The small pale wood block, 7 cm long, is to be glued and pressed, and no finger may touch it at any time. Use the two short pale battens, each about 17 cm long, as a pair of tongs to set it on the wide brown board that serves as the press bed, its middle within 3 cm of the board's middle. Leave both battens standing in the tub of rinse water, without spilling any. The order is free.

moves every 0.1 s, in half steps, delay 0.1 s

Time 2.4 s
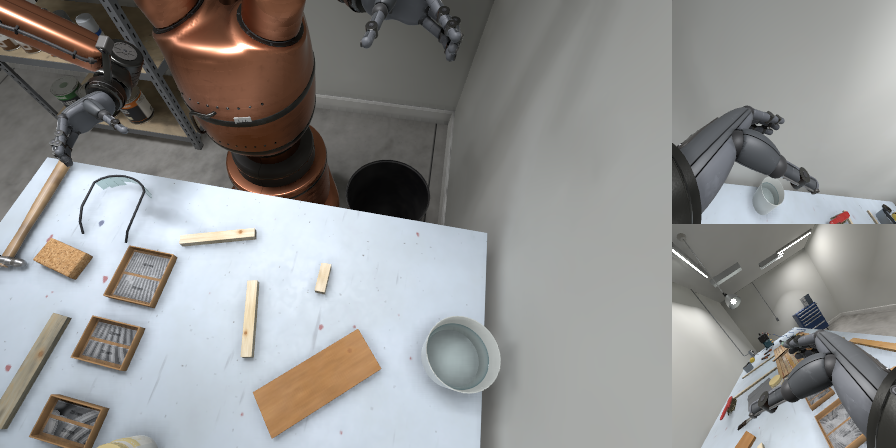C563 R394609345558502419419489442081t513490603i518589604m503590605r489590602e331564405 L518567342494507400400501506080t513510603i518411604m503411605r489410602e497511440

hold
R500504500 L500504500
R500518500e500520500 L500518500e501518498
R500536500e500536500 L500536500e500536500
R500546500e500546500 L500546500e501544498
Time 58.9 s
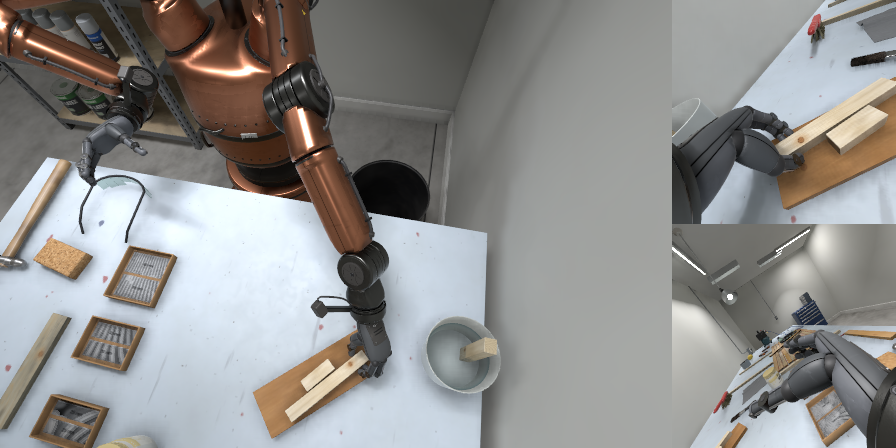C563 R394624345558502419419489442081t513490603i518589604m503590605r489590602e331579405 L504682266467591476440500580022t513479604i520443605m506445605r492466556e480606362

Lt500499500i500504500m500501500
Lt500501500i500504500
Lt499500500i500501500m500502499
Lt500491498i500502499m499506498r500500499
Lt501482496i499505498m499509497r500500497
Lt502477493i499509497m499510496
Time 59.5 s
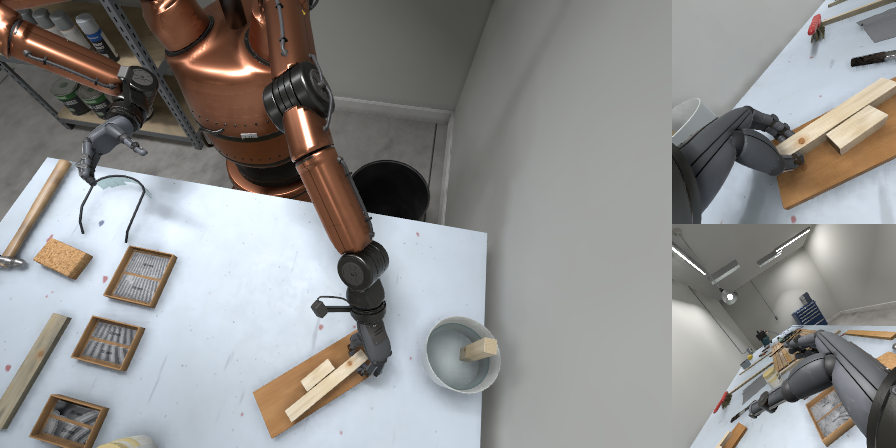C563 R393624345558502419419489442081t513490603i518589604m503590605r489590602e331579405 L504682266467591476441500580019t513478604i520446605m505447605r492466555e480606362

L502488499
L505468497i499510497m500512495r500500498
L505448495r500500498
L508430494501500498500r500500498
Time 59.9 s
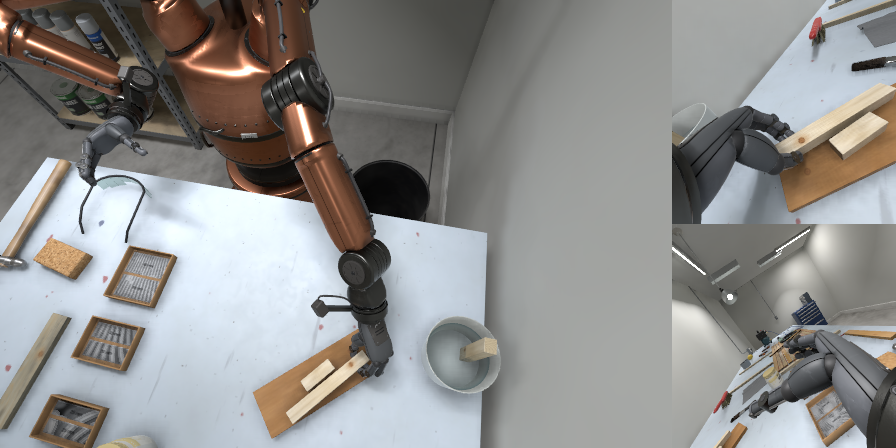C563 R394624345558502419419489442081t513490603i518589604m503590605r489590602e332579405 L505676265467591476440500580017t513477604i520447605m506447605r492466552e479602361

L514414502505506491500
L521400516511512482500t502479493r500500498e481432503
L526400528517516474500e476434506
L529408533519520468500e477442508
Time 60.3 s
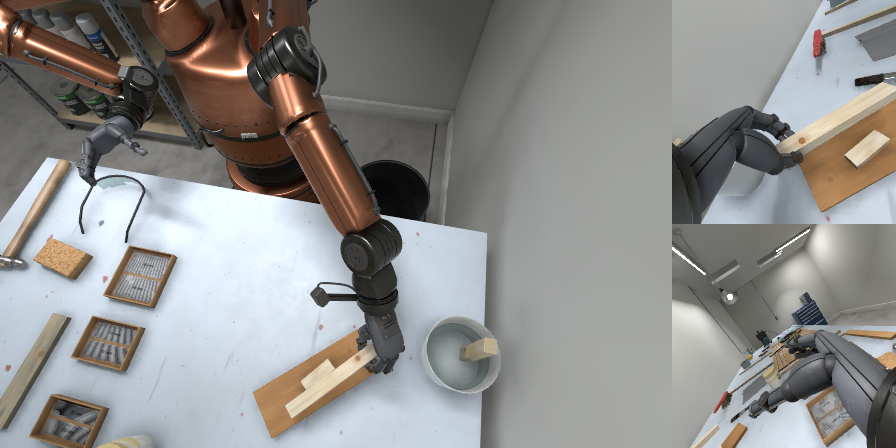C563 R394623345558502419419489442081t513490603i518589604m503590605r489590602e332579405 L510656268478596485447501585017t513477604i520447605m506447605r492466550e475588362

L530422533520522464500r500499498
L532434529521524462500
L531442525519524462500
L529446522515524460500
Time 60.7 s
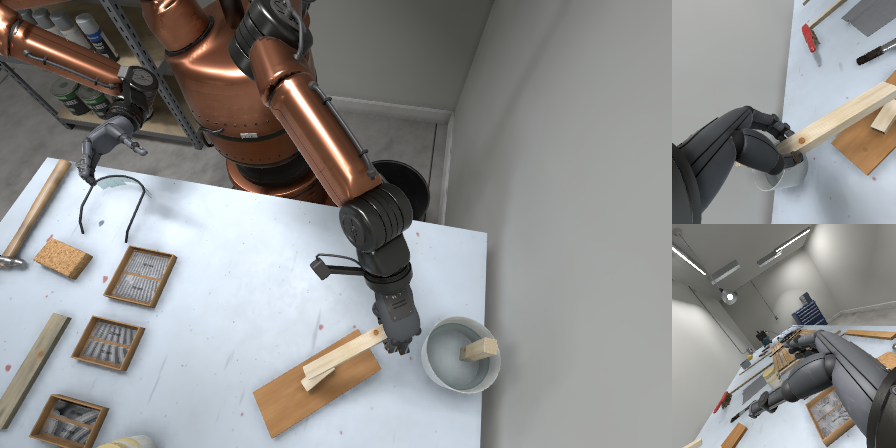C563 R394624345558502419419489442081t513490603i518589604m503590605r489590602e332579405 L518641275504600502463500593017t513477604i520447605m506447605r492465548e472580364

L530450520513524458500r500499499
L531454517511524458500
L532460511509524459500
L533464509507522458500
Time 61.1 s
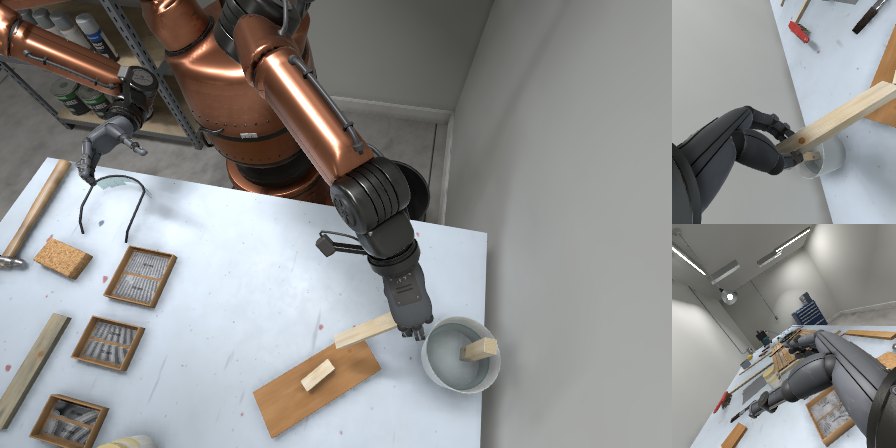C563 R393624345558502419419489442081t513490603i518589604m503590605r489590602e332579405 L526630279536593507481500598017t513477604i520447605m506447605r492464547e468574366

L534466505506522456500
L535466501504524455500
L536470495501524457500
L538474491499522458500
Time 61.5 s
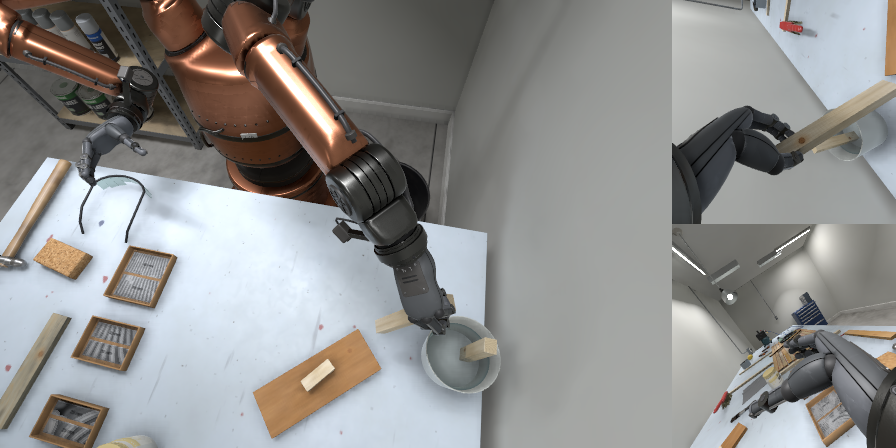C563 R393624345558502419419489442081t513490603i518589604m503590605r489590602e332579405 L534622278565576500500500600017t513477604i520447605m507447605r492464547e466571367

L539478488497522458500
L540480484495522457500
L536484481496520462500t503479493r500499499
L528492481495516472500
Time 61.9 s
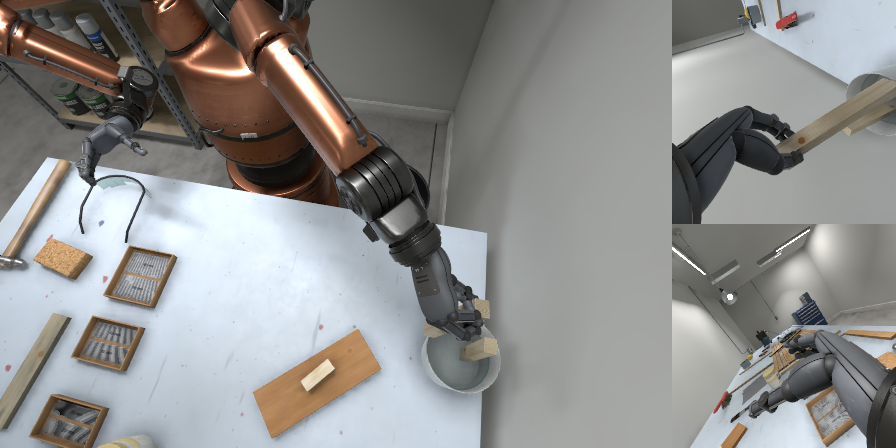C563 R393624345558502419419489442081t513490603i518589604m503590605r489590602e331579405 L543618274584552486517499599017t513477604i520447605m507447605r492464547e469571367

L518498486494510482500
L508498494
hold
hold
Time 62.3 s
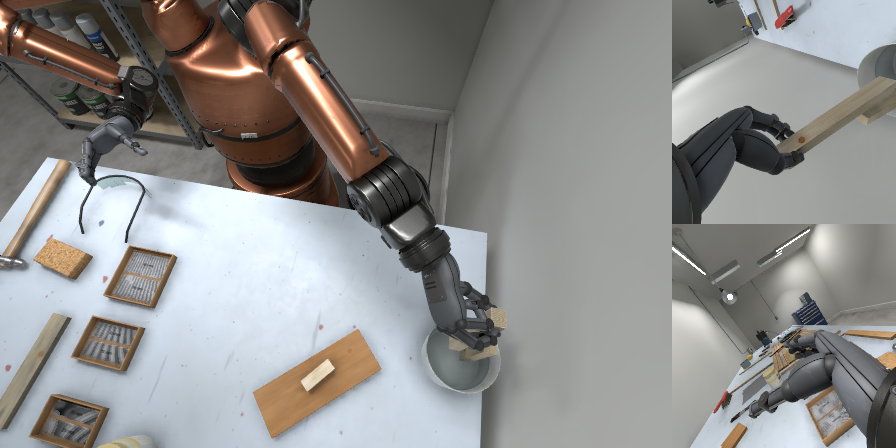C563 R393624345558502419419489442081t513490603i518589604m503590605r489590602e331579405 L545617272587545481521500598017t514478604i520447605m506448605r492463546e472571367

hold
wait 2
L498508501501500496500t502480494i498508498m498510496
L498516499502500494500t501484495i498507498m498508497
L497518497502502494500t501486496i499506498m499507497
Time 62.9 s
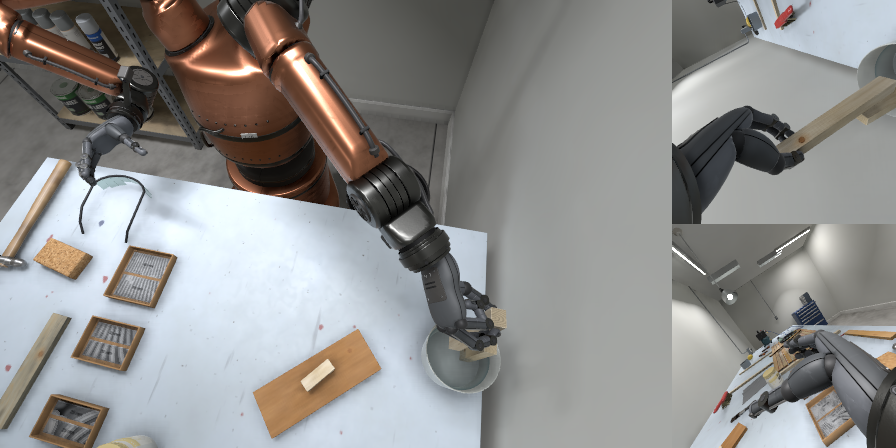C563 R394624345558502419419489442081t513490603i518589604m503590605r489590602e332579405 L545618272588544481521499598018t514477605i520447605m506448605r492463546e471573366

L496516499500502494500t500488497i499505499m500506498
L496514501500500494500t500489497
L496512499t500490498i499504499m500505498
L498512499t500491498
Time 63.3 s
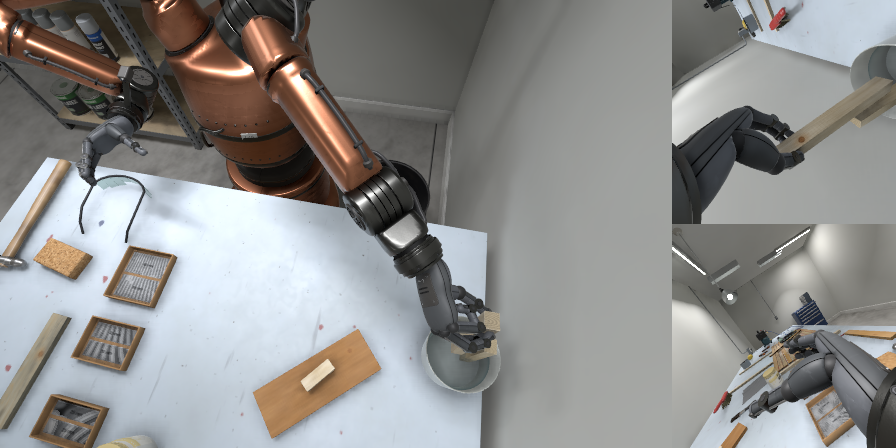C563 R394624345558502419419489442081t513490603i518589604m503590605r489590602e332579405 L544622272590540481522498598018t514478605i519446606m506447606r492463546e469576365

L502512501
L502512501t499491498
L500510500i500503499r500500501
L499512502t499492498m499504499
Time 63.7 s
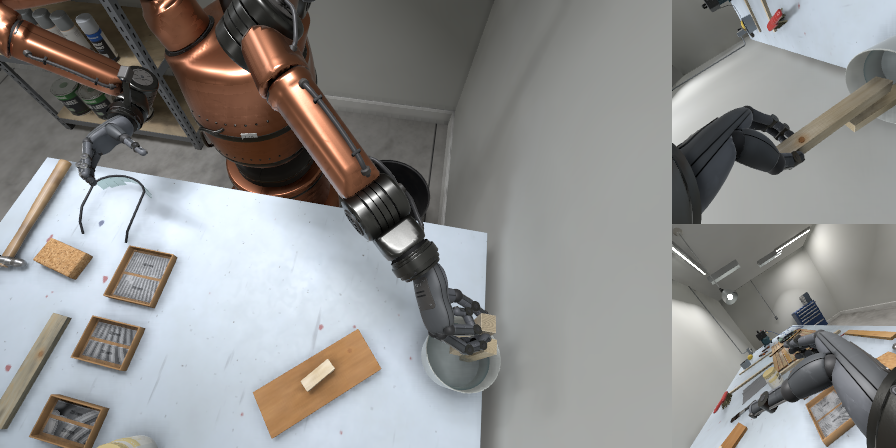C563 R394624345558502419419489442081t513490603i518589604m503590605r489590602e332579405 L545625272590540481522498598019t514478605i519446605m506447605r492463546e470577365

L499512502r500501501
L500512500
L500510500m500505498
L500510500
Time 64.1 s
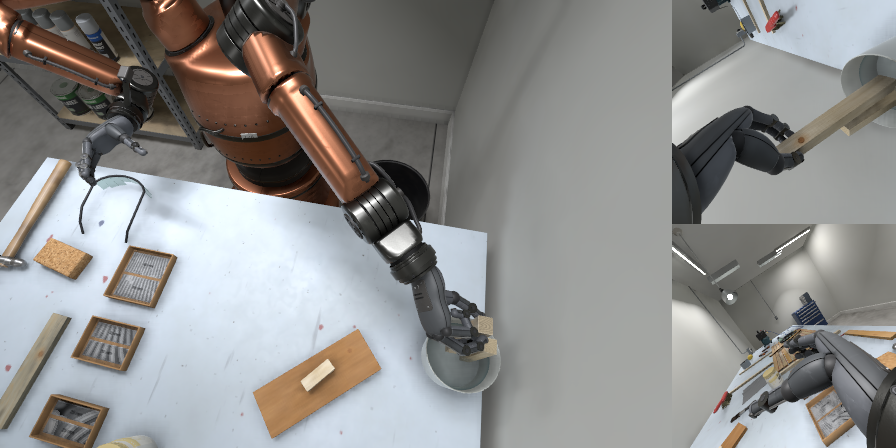C563 R394624345558502419419489442081t513490603i518589604m503590605r489590602e332579405 L544627272590540481522498598019t513478605i520446605m505447606r492464548e470579364

L499512502
L500512500
L500510500
L500506500
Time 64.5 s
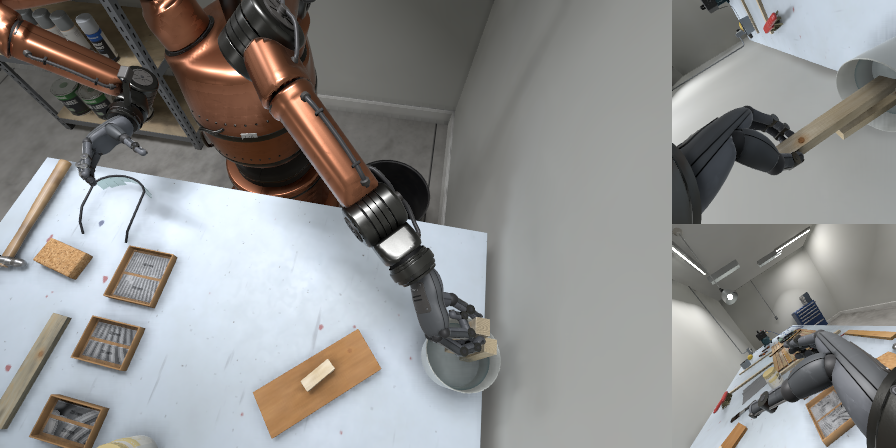C563 R394624345558502419419489442081t513490603i518589604m503590605r489590602e332579405 L544630272590540481522498598019t513478605i520446605m505447606r492464548e470580364

hold
hold
hold
hold
L499518502
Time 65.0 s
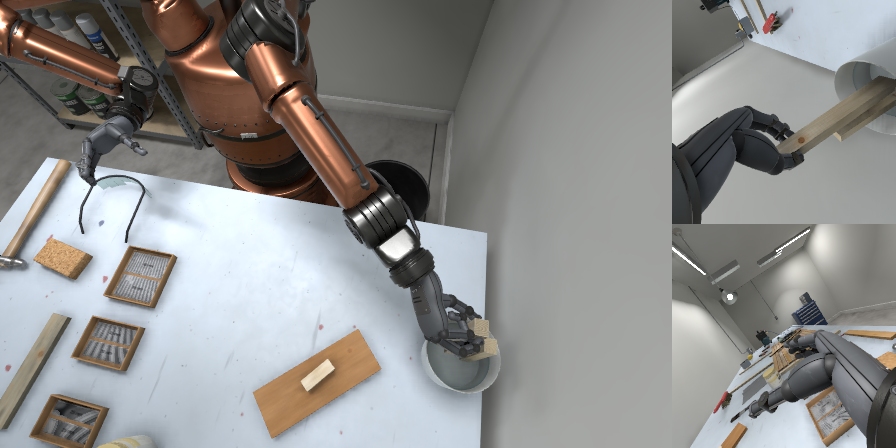C563 R394624345558502419419489442081t513490603i518589604m503590605r489590602e332579405 L544631272590540480522498598019t513478605i520446605m505447606r492464548e470581364

L499538502501502498500
L500552500e510526494
L500554500
L500548500
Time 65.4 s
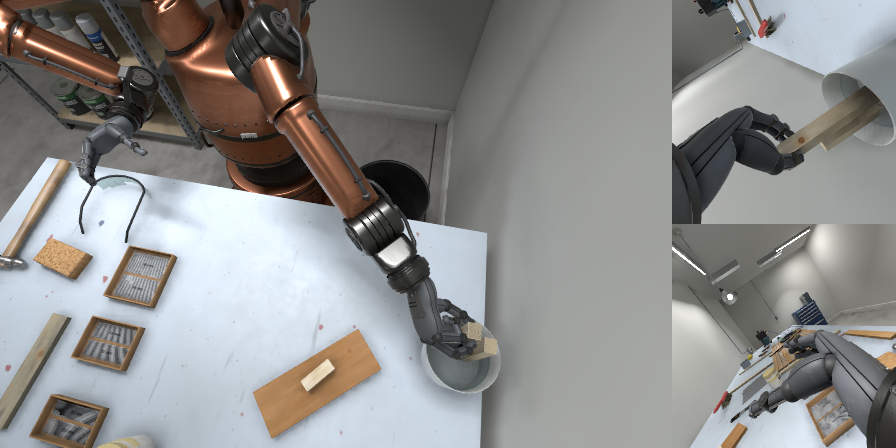C563 R394624345558502419419489442081t513490603i518589604m503590605r489590602e331579405 L544641272590539480523498597019t513478605i520446605m505447606r492464548e471586363

L500538500
L500526500
L500520500
hold
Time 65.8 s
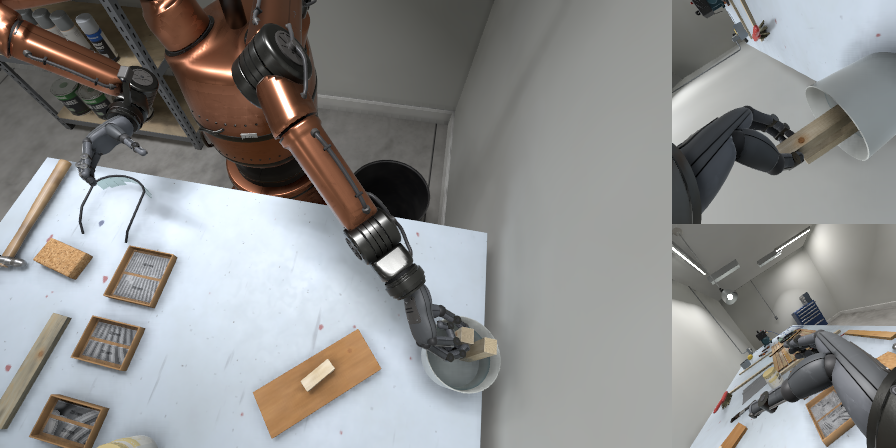C563 R394624345558502419419489442081t513490603i518589604m503590605r489590602e332579405 L544648271590539480523498597019t513478605i520446605m505447606r492464548e471591362

L499504502
hold
hold
L500502500502500501500
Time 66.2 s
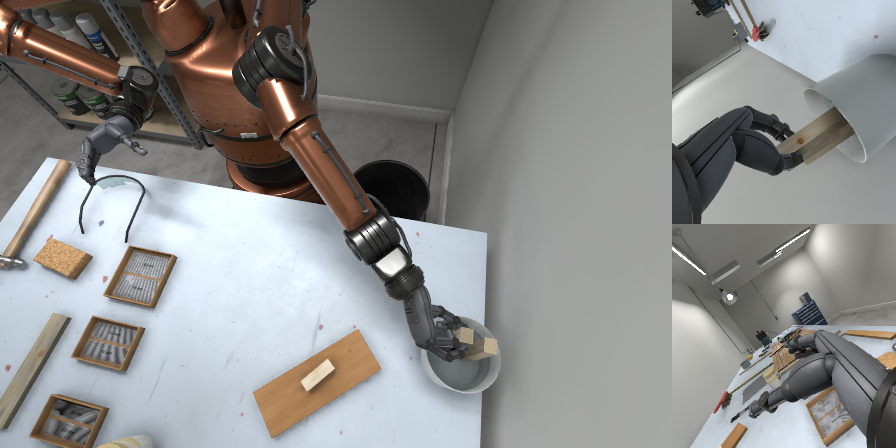C563 R393624345558502419419489442081t513490603i518589604m503590605r489590602e331579405 L544648272590539480523498597019t512478605i520446605m505447606r492464548e471591362

hold
hold
L501502502t501494499i500502500m500504499
Lt500498500i500501500m500501500
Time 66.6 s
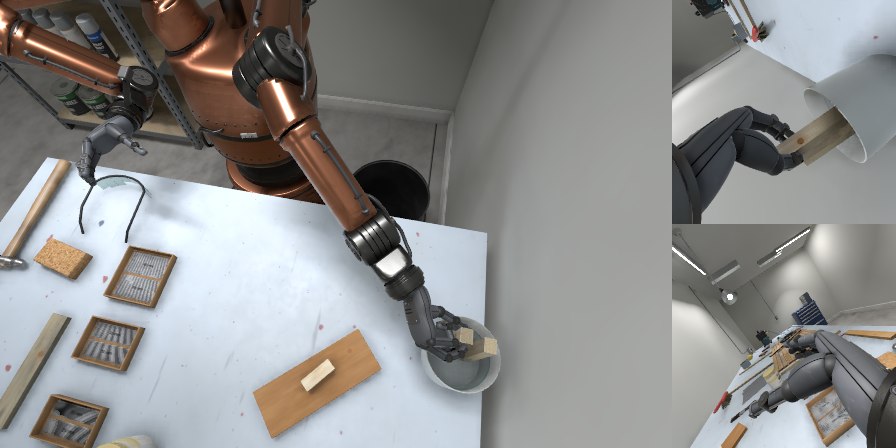C563 R393624345558502419419489442081t513490603i518589604m503590605r489590602e332579405 L544648272590539480523497597019t512478605i520446605m505447606r492464548e471591362

Lt500501500i500499500m500499500
Lt500503500i500497500m500497500
Lt500505500i500495500m500495500
Lt501508500i500491500m500489499r500501503
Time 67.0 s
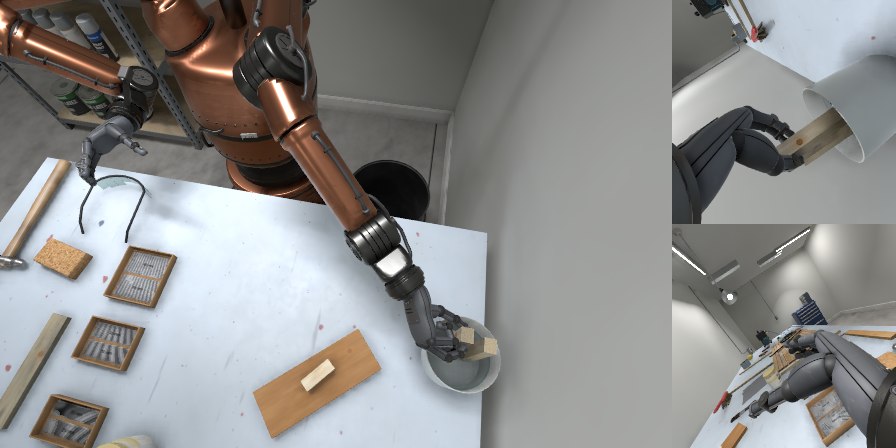C563 R394624345558502419419489442081t513490603i518589604m503590605r489590602e332579405 L544648272590539480523497597025t512481605i520443605m506444606r492464548e471591362

Lt501504500i500493500m500491499r500501504
Lr500501505
Lm500499500r500501505
Lr500501504
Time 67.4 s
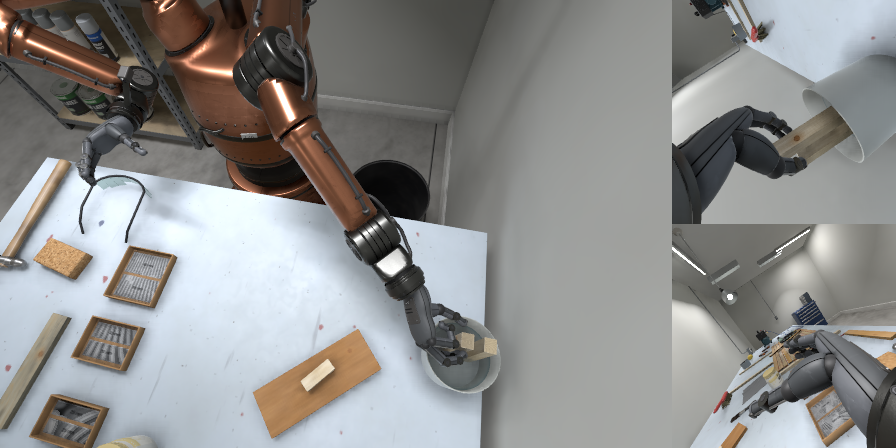C563 R394624345558502419419489442081t513490603i518589604m503590605r489590602e332579405 L544648272590539480523497597037t513485605i520437605m506436605r492466553e471591362

hold
hold
L491484502t500504500i500496500m500496500
L480466505t500507500i500493500m500493500
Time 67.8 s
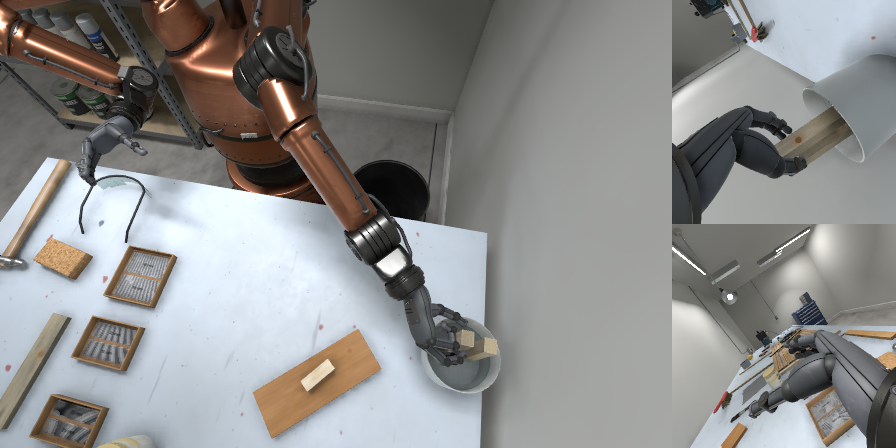C563 R394624345558502419419489442081t513490603i518589604m503590605r489590602e331579405 L544647272590539480523497597037t513486605i520436605m506436605r492466555e471590362

L467448508498500499500t500506500
L462438510496500501500
L461436512
L462440510498500501500
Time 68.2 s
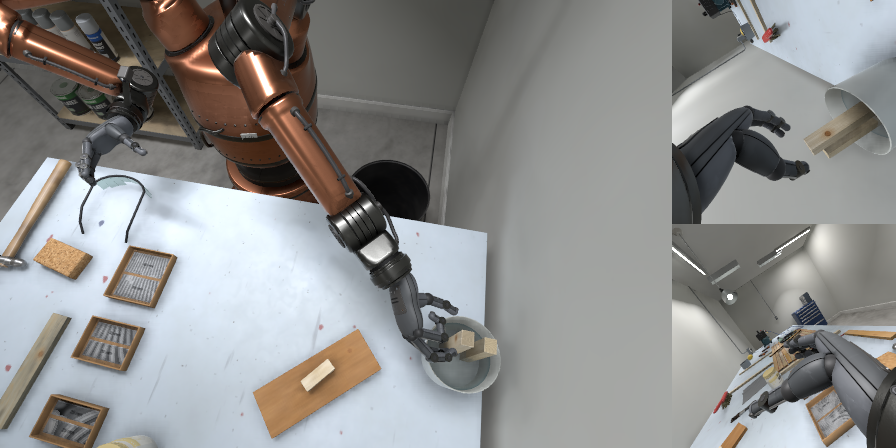C563 R393624345558502419419489442081t513490603i518589604m503590605r489590602e332579405 L536635274590539479523499597049t513491605i520430605m506430605r492466555e464579365

L469452508
L480466505
L491484502
L498494501
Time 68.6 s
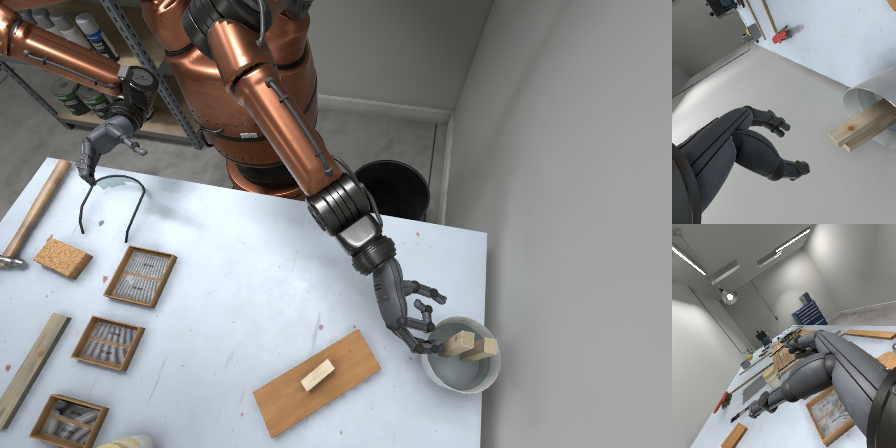C563 R393624345558502419419489442081t513490603i518589604m503590605r489590602e332579405 L531627275589539478523500597049t513491605i520430605m506430605r492466555e459573367

hold
hold
L500500500
hold
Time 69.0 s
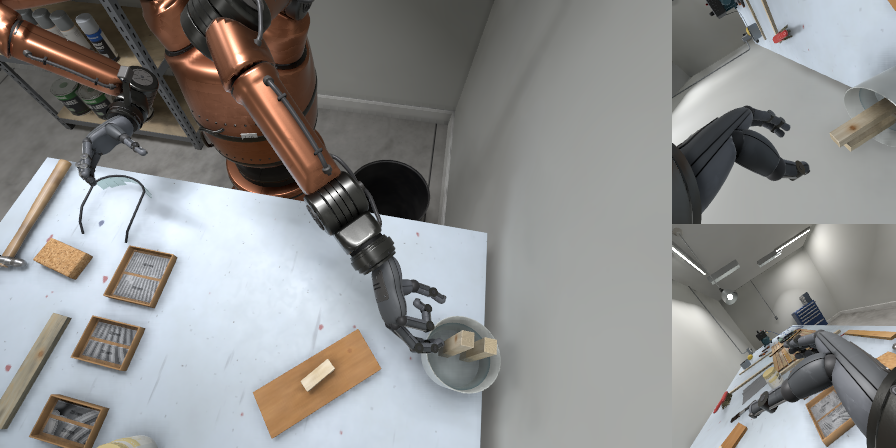C563 R393624345558502419419489442081t513490603i518589604m503590605r489590602e331579405 L531627275589539479523500597049t513491605i520430605m506430605r492466555e459573367

hold
hold
hold
hold
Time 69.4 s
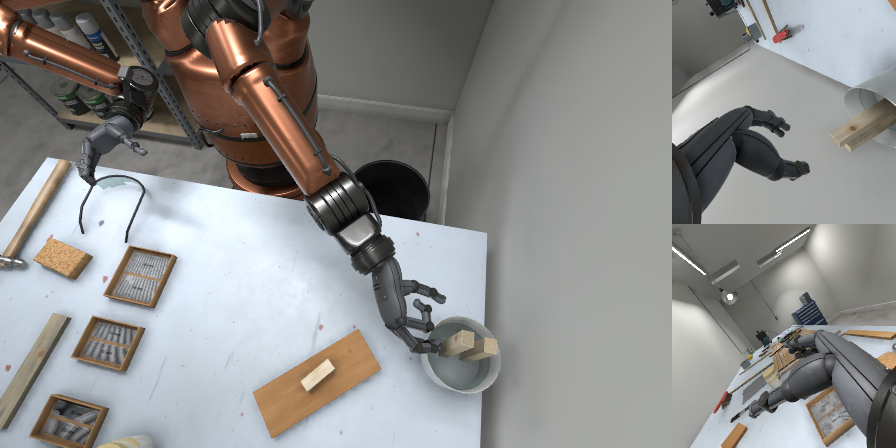C563 R393624345558502419419489442081t513490603i518589604m503590605r489590602e331579405 L531627275589539479523500597049t513491605i520430605m506430605r492466555e459573367

hold
hold
hold
hold
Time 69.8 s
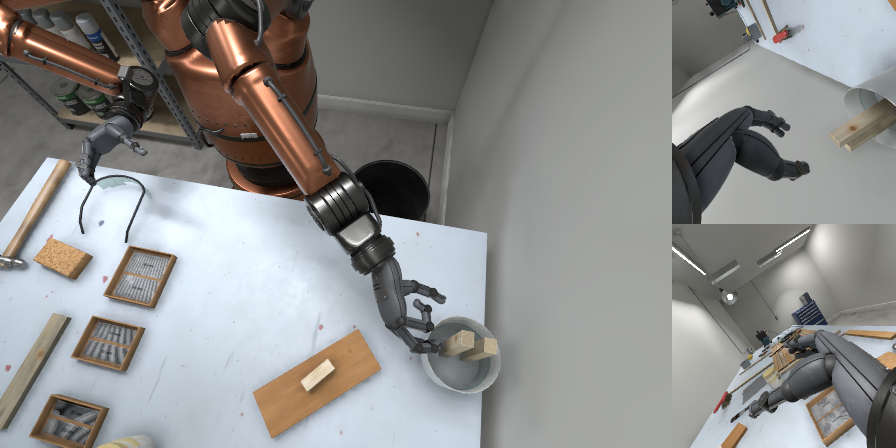C563 R393624345558502419419489442081t513490603i518589604m503590605r489590602e331579405 L531627275589539479523500597049t513491605i520430605m506430605r492466555e459573367

hold
hold
hold
hold
